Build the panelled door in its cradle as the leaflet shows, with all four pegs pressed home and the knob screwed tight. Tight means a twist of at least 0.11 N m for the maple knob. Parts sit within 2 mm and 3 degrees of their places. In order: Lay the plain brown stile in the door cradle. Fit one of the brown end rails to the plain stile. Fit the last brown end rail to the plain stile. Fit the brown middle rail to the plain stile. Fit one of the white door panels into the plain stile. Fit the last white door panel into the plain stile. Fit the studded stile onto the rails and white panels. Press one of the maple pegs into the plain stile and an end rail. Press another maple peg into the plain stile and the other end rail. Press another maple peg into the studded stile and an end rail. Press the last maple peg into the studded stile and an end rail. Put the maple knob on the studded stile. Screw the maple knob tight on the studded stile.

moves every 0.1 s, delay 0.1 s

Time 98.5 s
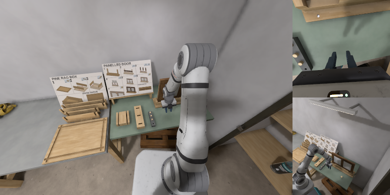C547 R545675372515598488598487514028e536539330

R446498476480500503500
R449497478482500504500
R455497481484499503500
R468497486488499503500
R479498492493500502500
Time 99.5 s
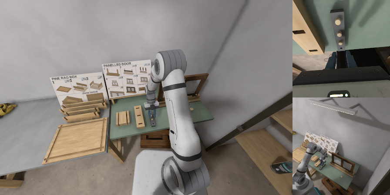C547 R515673360509588454598500518028e522545335

hold
R500509500
R500518500
R500523500
R500521501
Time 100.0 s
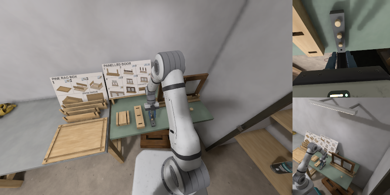C547 R515678360509588454598500518028e521549338

R500515500
R500508500500500500472
R500503500
R500502500
hold
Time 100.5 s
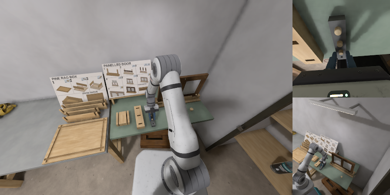C547 R515683360509588454598500518017e520552341

hold
hold
hold
hold
R500489499
R501477500501500500500
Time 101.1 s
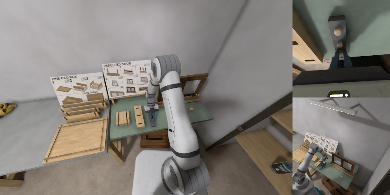C547 R515682360509588454598500518012e521551340

R505468503507500501500
R511468506513500501500
R514474509517500502500
R516482511519500502500
R516488513519500502500
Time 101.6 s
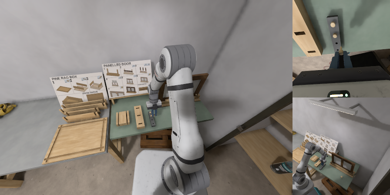C547 R521669363506596475598498518012e527536326

R516491513520500502500
R515493514520500503500
R514494515520500503500
R514496516520500503500
R513497516520500503500
